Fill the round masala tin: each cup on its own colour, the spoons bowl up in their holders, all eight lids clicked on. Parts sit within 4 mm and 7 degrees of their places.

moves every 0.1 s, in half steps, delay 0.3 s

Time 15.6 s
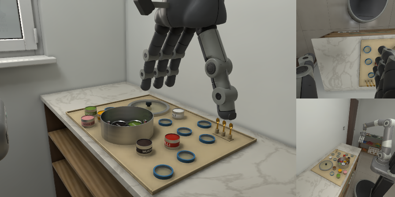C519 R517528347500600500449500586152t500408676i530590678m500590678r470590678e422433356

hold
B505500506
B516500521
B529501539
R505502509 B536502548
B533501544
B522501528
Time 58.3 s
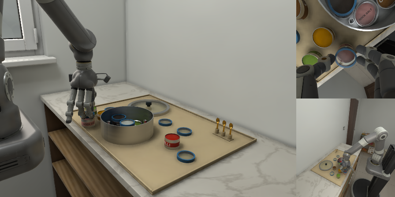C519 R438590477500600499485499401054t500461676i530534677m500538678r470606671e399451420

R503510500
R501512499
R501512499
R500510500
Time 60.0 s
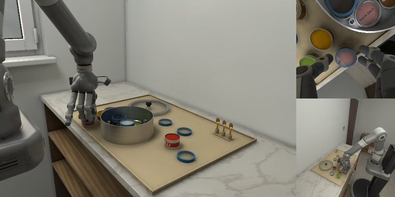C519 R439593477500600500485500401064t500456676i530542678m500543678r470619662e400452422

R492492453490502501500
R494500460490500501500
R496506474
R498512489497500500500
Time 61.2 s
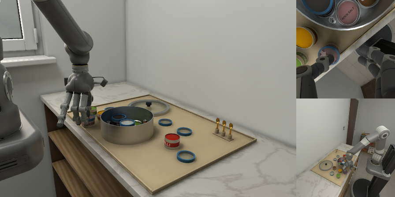C519 R437592466499600496485496401060t500459674i530542678m500543678r470624657e400449415

R510488526507502529500t500498501e517512528
R515500540516502542500t500501500e536524551
R519512548520500546500e550536568
R516516545523500544500e556542571
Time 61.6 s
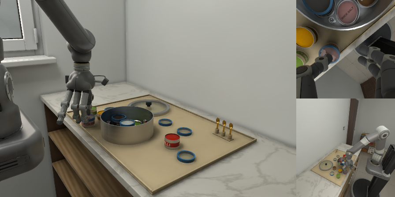C519 R437589466493600495484494401066t500453677i530542678m500543678r470624657e400449414

R511510527517500528500e539530546
R505502509508500512500
hold
hold
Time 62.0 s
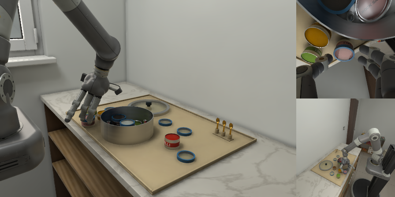C519 R440592476463592508484503401065t500454676i530542678m500543678r470624657e409456428

R500512500i500501500
R497522500
R499520501
R501512499t500504500i500495500m500496500
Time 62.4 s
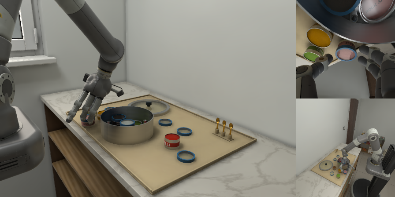C519 R440593476460591510485504401065t500454676i530542678m500543678r470624657e411458430

R501506499t500505500m500495500
R500504500t500505500i500495500m500495500
Rt500505500i500496500m500496500
Rt500503499i500498499m500498500r500498502
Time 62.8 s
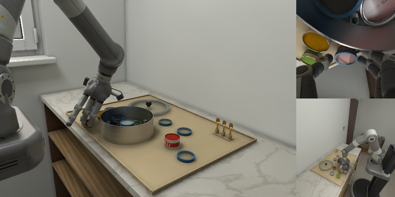C519 R440596476460591510485504401060t500457676i530540678m500540678r470624657e412459433

Rr500494505
Rt500503499i500498499m500496499r500493506
R500496500i500498500r500492506
R501478499r500493505
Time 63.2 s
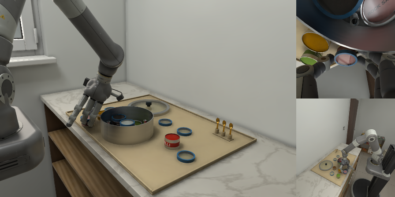C519 R440596477460591510485504401056t500459676i530536678m500539678r470623658e412459433

R503456497500498500500r500494504
R510430493500490500500
R520414487500484500500
R544422474500474500500
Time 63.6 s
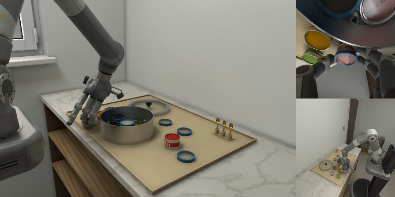C519 R440591476460591510485504401056t500460676i530534678m500539678r470613666e411457429

R564442461500464500500
R580468454499458501500r500499501
R583490452499460501500
R572506457499470501500
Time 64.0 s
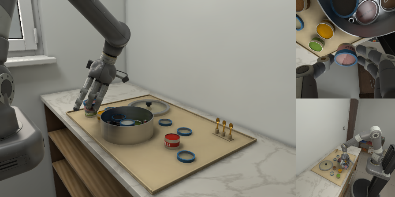C519 R447576472460592504501505400056t500460676i530534678m500539678r470612667e413452421

R551512467500480500500
R526508482500490500500
hold
R500500500499500499500
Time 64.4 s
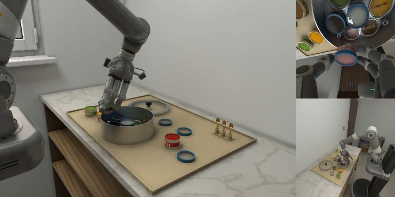C519 R464575461460591493528505404056t500460676i530534678m500539678r470611667e423455424

hold
hold
R501502499
R501514499
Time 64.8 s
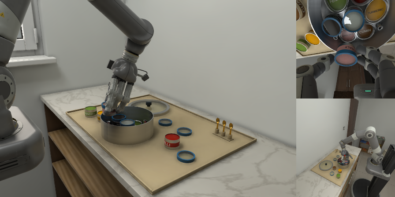C519 R465575461460591492529504404056t500460676i530534678m500539678r470611668e423456425

R501528499
R500540500
R500546500
R500546500
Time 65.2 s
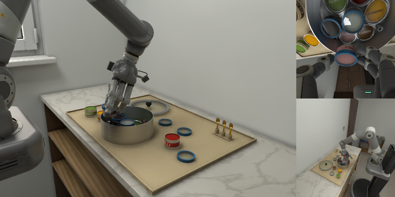C519 R466578461460591492529504404056t500460676i530534678m500539678r470611668e424457426

R500542500
R500534500
R500526497
R499520499
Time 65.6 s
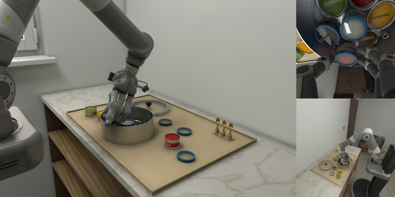C519 R466589461460591492529504404056t500460676i530534678m500539678r470611668e427461432

R500516500t500502500m500497500
R501510501t500501500m500499500
Rt500499500i500501500m500501500
Rt500498500i500503500m500502500
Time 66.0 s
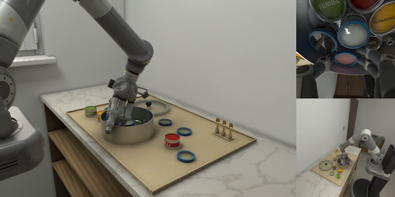C519 R465594460460591492529504404056t500460676i530534678m500539678r470611668e428464434

Rt500497500m500502500
Rt500498500
Rt500499500i500504500m500499500r500505496
Rm500499500r500509493
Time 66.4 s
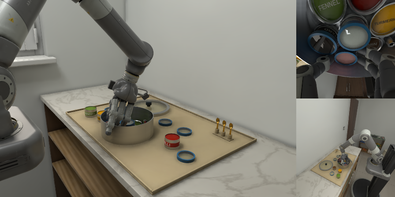C519 R466594461460591492529504404059t500459676i530536678m500540678r470611668e428464435

Rr500510492
Rr500508494
Rr500506496
R500494500t500496500i500505500m500504500
R500460500r500501499e482482484
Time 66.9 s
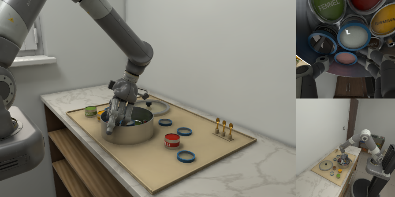C519 R466594461460591492529504404060t500457676i530540678m500540678r470620661e428464434

R503424500501498499500
R522418510502488496500r500502498
R550434522500474492500r500504497
R583462538504458486500
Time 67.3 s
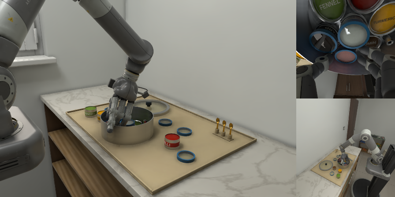C519 R466588461460591492529505404065t500455676i530544678m500543678r470622659e425460430

R604484546507446481500r500502498
R610496547511438479500
R608502545514436479500
R607510544517436480500
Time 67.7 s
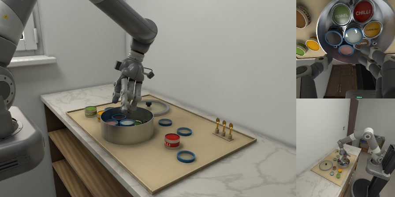C519 R476576465469594488547504412067t500454676i530544678m500544678r470624657e426460430

R605522542519436483500
R600546539519438485500
R590568534519446488500
R561580523515462492500
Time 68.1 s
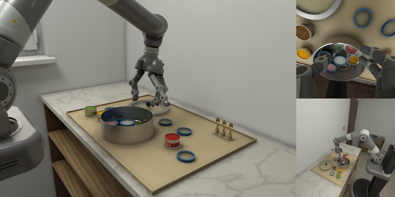C519 R503577477492599488586501449067t500454676i530544678m500544678r470625657e437467435

R531578510510478496500
R510548505507490496500
R503516500
hold
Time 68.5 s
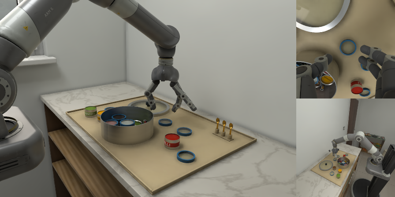C519 R520591484500600498598500482067t500454676i530544678m500544678r470625657e448476437

hold
hold
hold
R500514500
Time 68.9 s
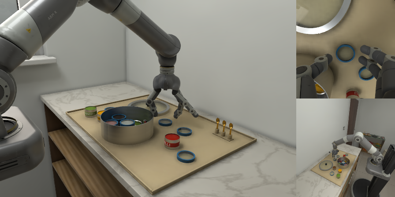C519 R520595484501600500599499485067t500454676i530544678m500544678r470625657e448476437

R500526500
R500528500499500501500
R500520500t500504500i500496501m500496500
R500514500t500505500i500495501m500495500
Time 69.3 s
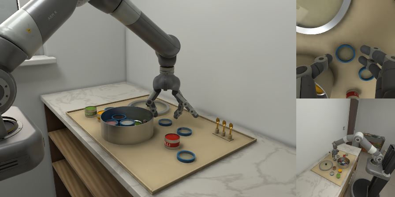C519 R520597484501600500599499485067t500454676i530544678m500544678r470625657e449478438

R501510499t500505500i500495500m500495500
R500506500t500505500i500495500m500495500
Rt500501500i500499500m500499500
R500502500t500504500i500498500m500497500r500497502
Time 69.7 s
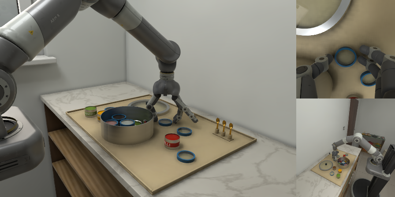C519 R521602484501600500599499485060t500457676i530541678m500541678r470625657e450480439

Rt500505499i500497499m500496499r500493506
R500498500r500493506
R500478500500498500500r500492506
R496450501500494500500m500496500r500492506
R478422509500480500500r500492506
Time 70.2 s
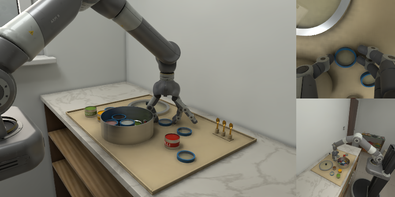C519 R520602484500600500599500485056t500459676i530537678m500538678r470621660e450479439

R458408516500466500500r500492505
R438422527500452500500i500499500
R423446534500442500500
R415470537499436501500r500498501
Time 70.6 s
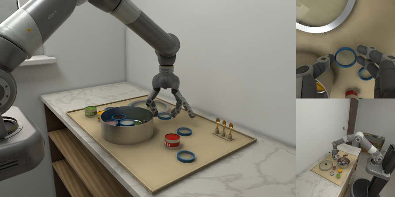C519 R517589486501600500600499496055t500460675i530536677m500538678r470611668e445471434

R413486538499436501500
R412498539499436501500
R409506539500438500500
R407518541500440500500
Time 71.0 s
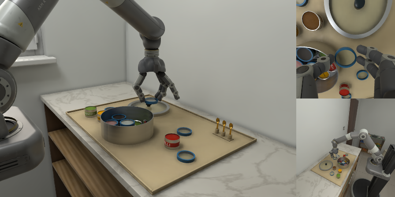C519 R500578493501600501592499540055t500460675i530535677m500538678r470606670e437463430

R413532538499442501500e477504516
R436550528499458501500
R464556517500476500500
R486536505501490501500
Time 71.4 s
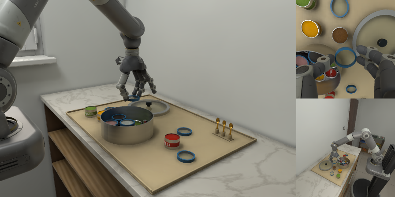C519 R482580501501600501567499574055t500460675i530535677m500538678r470606670e433462430

R497512500501498501500
hold
hold
R500504500
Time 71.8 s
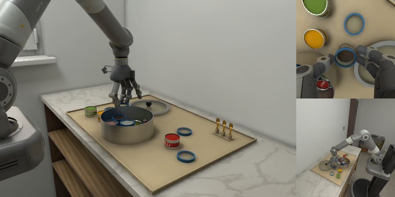C519 R472590505500600500548500588055t500460675i530535677m500538678r470606671e431465434

R500510500
R500514500
R500512500
R500510500
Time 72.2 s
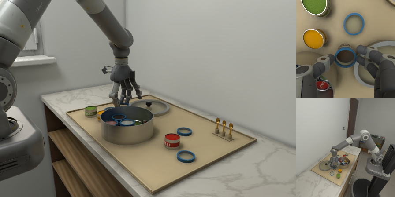C519 R472591505500600500548500588055t500460675i530535677m500538678r470606671e432465435

R500506500
R500504500t500501500m500499500
Rt500499500i500501500m500501500
Rt500498500i500503500m500502500
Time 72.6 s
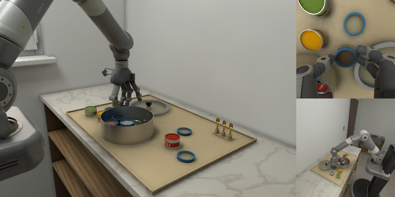C519 R472593505500600500548500587055t500460675i530535677m500538678r470606671e432466435

Rt500496500i500504500m500503500
Ri500504500m500503500
Ri500504500r500505497
Rr500512492
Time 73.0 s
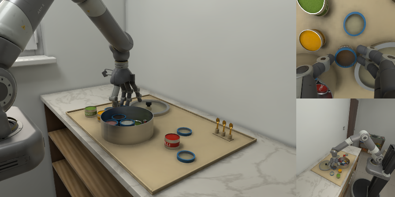C519 R472594505500600500548500587058t500459675i530537677m500540678r470606671e432466436

R500498500i500503501r500513491
R501488501r500512492
R503476506501500499500r500508494
R510474518503500497500r500505496
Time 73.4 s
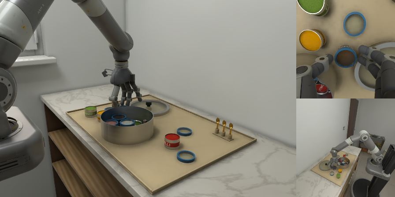C519 R472594505500600500548500587063t500456675i530540677m500542678r470611668e432466436

R518478529506500497500
R524490538507500496500r500502498
R522498539509500495500
R514504528
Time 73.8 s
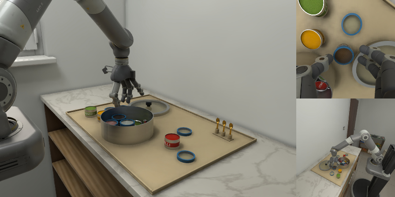C519 R474589508501600502548497587063t500456675i530543678m500542678r470623658e432466435

R508508515503500497500
R504514504
R500520500
R499522499
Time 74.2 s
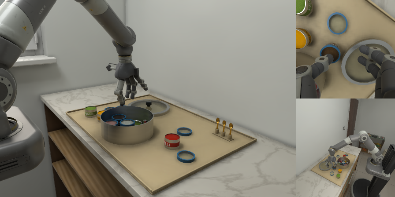C519 R478589515504600507548492587063t500456675i530543678m500542678r470625657e433468438

R500528500t500499501
R500526500
R500522500t500498502
R500504500
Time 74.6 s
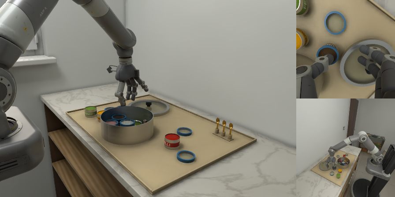C519 R478591515504600507548492587062t500457675i530543678m500542678r470625657e434469438

R497486497502500496500t500497502
R484480479487500482500e463482498
R469482463470502467500t500499500e431490516
R465504461461502460500t500501500e416512538
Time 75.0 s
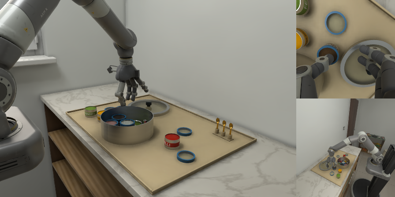C519 R478591515503600505548494587062t500457675i530543678m500542678r470625657e434470439

R469526466462500461500t500501499
R484522479474500475500
R495506491
R502498496497500497500
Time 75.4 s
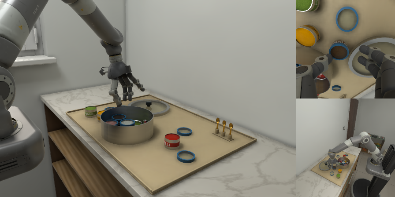C519 R473589508523597487548500588065t500454676i530543678m500542678r470625657e422469442

R501500499
hold
R500510500
R501520499
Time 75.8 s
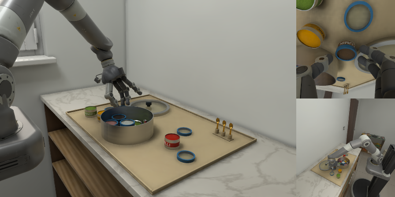C519 R472592505534591477548504587064t500455676i530543678m500542678r470625657e415473447

R501520499
R500514500t500503500i500497500m500496500
R500508497t500505500i500495500m500495500
R501504499i500495500m500495500
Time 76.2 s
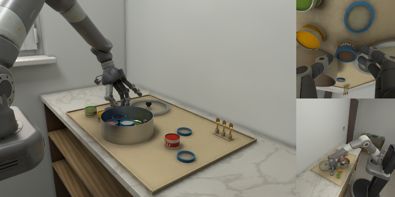C519 R472594505534591477548504587064t500455676i530543678m500542678r470625657e415474448

R500502500t500505500i500495500m500496500
Rt500501500i500499500m500498500r500499501
Rt500502499m500498499r500494505
Rt500503499i500498499m500496499r500493506
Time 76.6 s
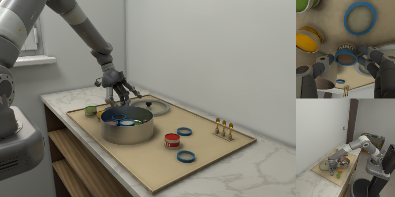C519 R472596505534591477548504587057t500459676i530539678m500539679r470625657e415475448

R500498500r500492506
R500476500500502500500t500503500r500492506
R500448497500506500500r500493505
R501420480500518500500
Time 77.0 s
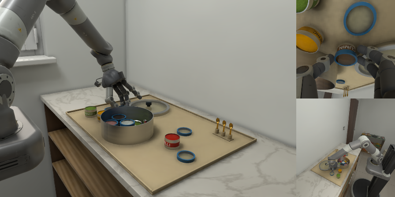C519 R472596505534591477548504587056t500459675i530536678m500538678r470619661e415475448

R502402460500532500500
R505412437499546501500
R506436417499560501500
R508460407497566500500
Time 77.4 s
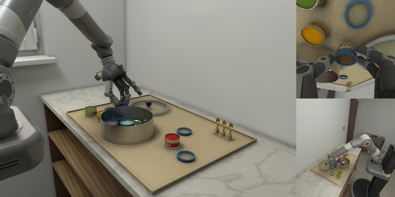C519 R472586504532591475554504584055t500460676i530535677m500538678r470612667e415470444

R506478403497568500500
R505492401499568501500
R507498397499566501500
R508500390499566501500
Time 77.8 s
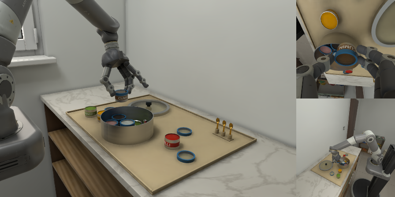C519 R473571487519591464584504555055t500460676i530535677m500538678r470611667e415462435

R507506388500564500500
R505520407500550500500
R503532432499534501500
R503524465497518500500
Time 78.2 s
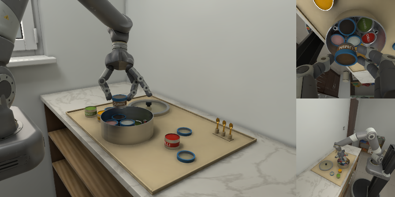C519 R474570460496591460600504500055t500460676i530535677m500538678r470611667e420455424

hold
R500500500
R500500500500500500500
hold
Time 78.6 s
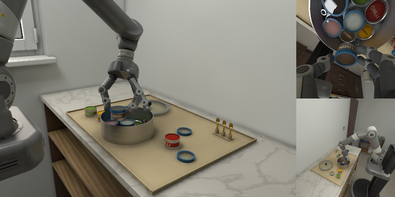C519 R474575448487591461597504478055t500460676i530535677m500538678r470611667e421454423

hold
hold
hold
hold
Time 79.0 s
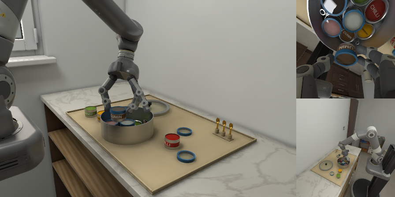C519 R474575448487591461597504478055t500460676i530535677m500538678r470611667e422454423

hold
R500502500
R500514500
R500530500
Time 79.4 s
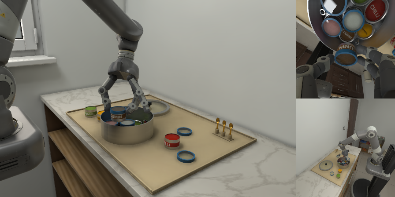C519 R474575448487591461597504478055t500460676i530535677m500538678r470611667e422454423

R500542500
R501546499
R500544500
R499542499
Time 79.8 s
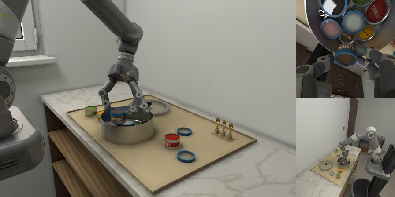C519 R474580448487591461597504478055t500460676i530535677m500538678r470611667e423457426

R499534499
R500528500
R500520500
R500516500m500497500
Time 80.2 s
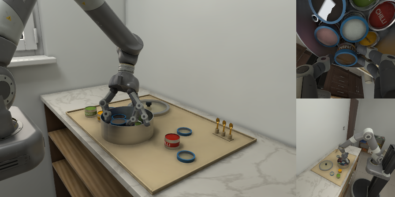C519 R474589448487591461597504478055t500460676i530535677m500538678r470611667e424460430

R500508500t500501500m500499500e497506508
R500502500t500499500i500501500m500501500
R500500500t500497500i500503500m500502500
hold
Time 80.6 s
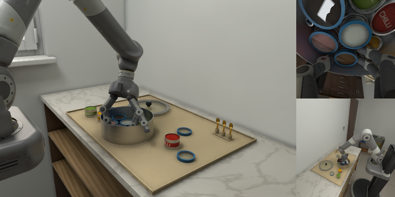C519 R474594448487591461597504478056t500460676i530535677m500539678r470611667e425462434

hold
Ri500502500r500505497
Ri500502501r500509494
Ri500502501r500509493
